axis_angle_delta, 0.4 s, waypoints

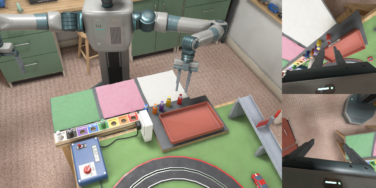R 448 -501 233, 0 0 -100, 0 100 0, 128. L 502 409 124, 41 -12 -90, 25 97 -1, 39. Camera 1424 136 1130, -66 4 -75, 4 100 1

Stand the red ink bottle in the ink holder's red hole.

right position: 0.0 0.0 0.0
left position: -0.2 0.3 -7.7; rotation: 0.28 0.95 0.11 0.7
